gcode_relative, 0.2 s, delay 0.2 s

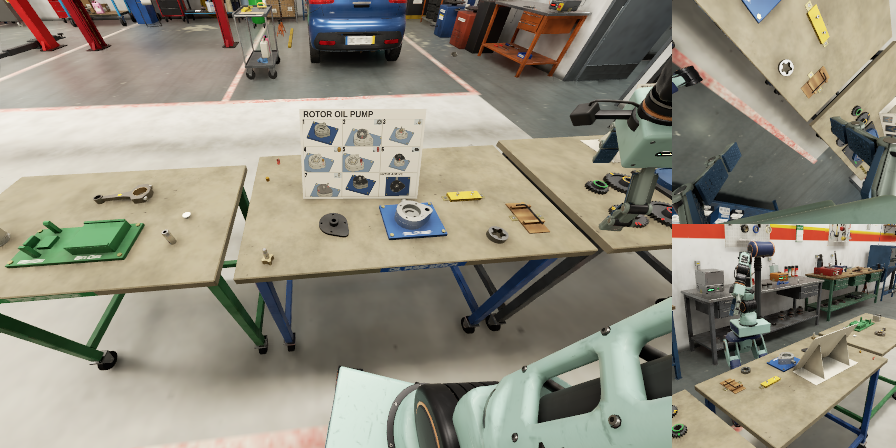R 433 -263 309, 25 -34 -91, 94 -13 31, 138. Base. Head 12 48. Camera -2 152 600, 65 14 -74, 21 -98 0

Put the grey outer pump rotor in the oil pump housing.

G91 G1 X4.4 Y7.1 Z-24.8 A4.2 B-0.7 C-3.1 S138.0
